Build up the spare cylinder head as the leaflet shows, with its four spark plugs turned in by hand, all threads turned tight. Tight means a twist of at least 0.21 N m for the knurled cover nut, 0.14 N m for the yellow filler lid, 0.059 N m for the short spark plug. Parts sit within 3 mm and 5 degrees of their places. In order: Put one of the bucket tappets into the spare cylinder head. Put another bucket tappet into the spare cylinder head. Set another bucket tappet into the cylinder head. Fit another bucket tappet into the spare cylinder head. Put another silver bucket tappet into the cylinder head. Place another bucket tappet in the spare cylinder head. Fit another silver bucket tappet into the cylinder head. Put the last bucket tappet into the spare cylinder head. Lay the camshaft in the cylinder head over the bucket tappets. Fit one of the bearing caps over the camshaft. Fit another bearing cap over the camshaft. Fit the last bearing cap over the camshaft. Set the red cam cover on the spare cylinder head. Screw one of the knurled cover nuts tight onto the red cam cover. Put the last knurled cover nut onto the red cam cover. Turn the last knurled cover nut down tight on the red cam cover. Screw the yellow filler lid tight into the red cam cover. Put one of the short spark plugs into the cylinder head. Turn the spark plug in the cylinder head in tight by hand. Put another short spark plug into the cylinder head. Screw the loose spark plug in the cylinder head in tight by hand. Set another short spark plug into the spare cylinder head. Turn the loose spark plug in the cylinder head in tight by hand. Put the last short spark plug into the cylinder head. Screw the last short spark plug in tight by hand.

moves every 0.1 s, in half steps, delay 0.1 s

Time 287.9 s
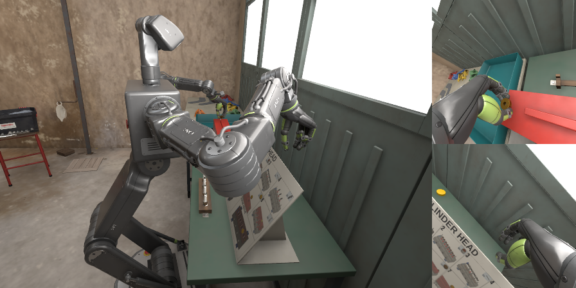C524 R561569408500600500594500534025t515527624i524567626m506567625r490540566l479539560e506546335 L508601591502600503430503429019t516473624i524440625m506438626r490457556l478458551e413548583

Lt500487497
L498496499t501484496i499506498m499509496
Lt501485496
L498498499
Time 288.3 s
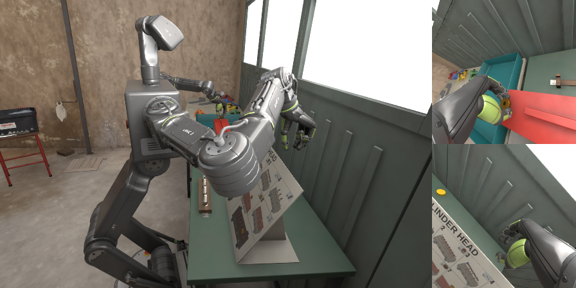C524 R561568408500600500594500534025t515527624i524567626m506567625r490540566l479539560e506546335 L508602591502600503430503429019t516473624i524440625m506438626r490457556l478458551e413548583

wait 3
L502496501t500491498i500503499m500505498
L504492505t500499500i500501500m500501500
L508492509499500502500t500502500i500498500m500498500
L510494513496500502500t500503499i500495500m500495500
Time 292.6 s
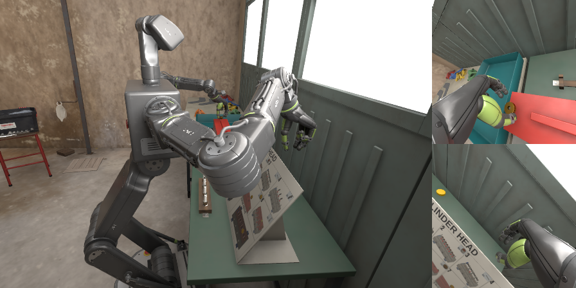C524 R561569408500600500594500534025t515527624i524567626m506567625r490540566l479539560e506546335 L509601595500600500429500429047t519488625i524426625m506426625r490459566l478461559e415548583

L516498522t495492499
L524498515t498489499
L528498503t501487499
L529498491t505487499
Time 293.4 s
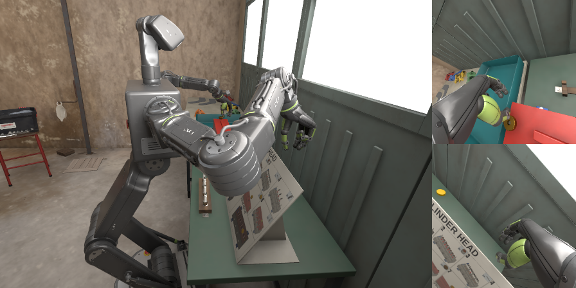C524 R561569409500600500594500534025t515527624i524567626m506567625r490540566l479539560e506546335 L516601596500600501429500429029t513471623i524426625m506426625r490459566l478461559e421546584

L482500477t505508502
L476498485t502508501
L475498497t499507501
L477498508t497505500
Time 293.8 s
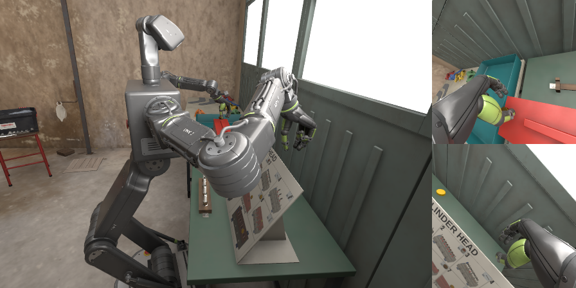C524 R561568408500600500594500534025t515527624i524567626m506567625r490540566l479539560e506546335 L512602592500600501429501429037t521478624i524426625m506426625r490459566l478461559e419547584

L481500516t495503500
L486498522t494501500
L495498526t493498499
L504498528t493495499
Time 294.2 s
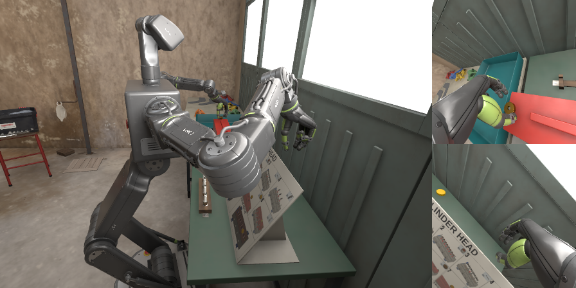C524 R561569408500600500594500534025t515527624i524567626m506567625r490540566l479539560e506546335 L509602595500600500429500429047t519488625i524426625m506426625r490459566l478461559e415548583

L515498523t494491499
L522498514t498488499
L518498506t502487499
Lt505488500
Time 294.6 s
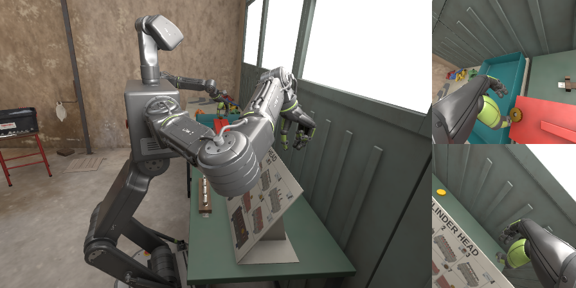C524 R561568409500600500594500534025t515527624i524567626m506567625r490540566l479539560e506546335 L511602599500600500429500429044t508485624i524426625m506426625r490459566l478461559e417548584

Lt507491500
Lt507495500
Lt508498500
Lt507501500
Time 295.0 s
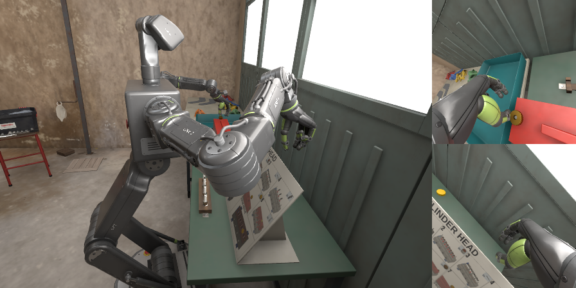C524 R561568408500600500594500534025t515527624i524567626m506567625r490540566l479539560e506546335 L512602599500600501429500429034t511475623i524426625m506426625r490459566l478461559e417547584

Lt507503501
Lt507504501
L506496492t506506501
L515498486t506507501
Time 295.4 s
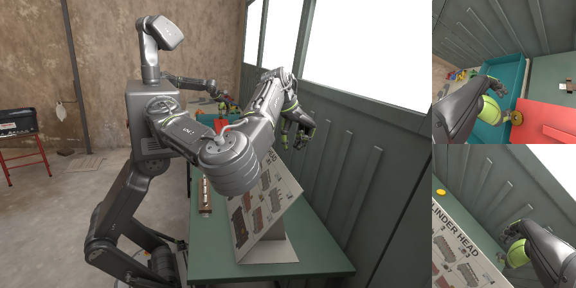C524 R561568409500600500594500534025t515527624i524567626m506567625r490540566l479539560e506546335 L512602600500600501429500429033t514474623i524426625m506426625r490459566l478461559e418547584

L520498480t506508501e524486501
L517498473t506509501
L508498469t506511502
L497500468t503511501
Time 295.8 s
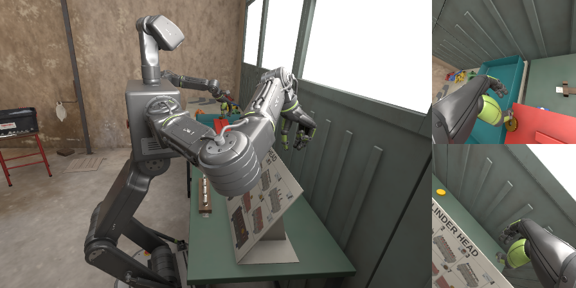C524 R561569408500600500594500534025t515527624i524567626m506567625r490540566l479539560e506546335 L516601597500600501429501429035t519476624i524426625m506426625r490459566l478461559e421545584

L487500473t500510501
L480500483t496502500
L476498492t495497500
L476498502t495495500
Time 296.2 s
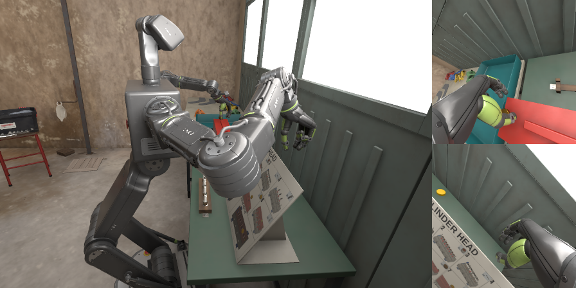C524 R561568408500600500594500534025t515527624i524567626m506567625r490540566l479539560e506546335 L513602592500600501429501429044t519485625i524426625m506426625r490459566l478461559e420546584

L478498509
L481498519
L488498526t496496499
L499498529t495494499
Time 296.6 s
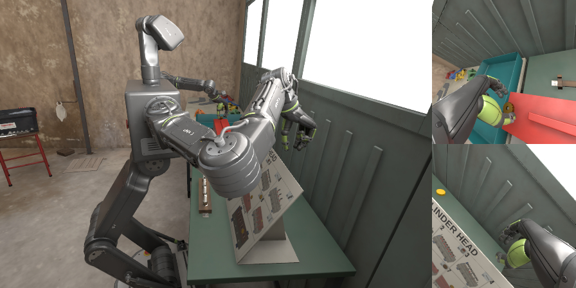C524 R561569408500600500594500534025t515527624i524567626m506567625r490540566l479539560e506546335 L509602594500600500429500429045t518486625i524426625m506426625r490459566l478461559e415548583

L510498527
L520498520t497489498
L526498509t501488498
L530498497t504489499
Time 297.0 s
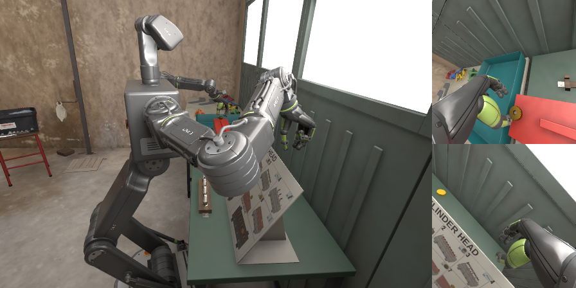C524 R561568408500600500594500534025t515527624i524567626m506567625r490540566l479539560e506546335 L511602599500600500430500429043t509484624i524426625m506426625r490459566l478461559e416547584

L528496486t507491500
L521496475t509496500
L509498472t509501501
L497500470t507505501
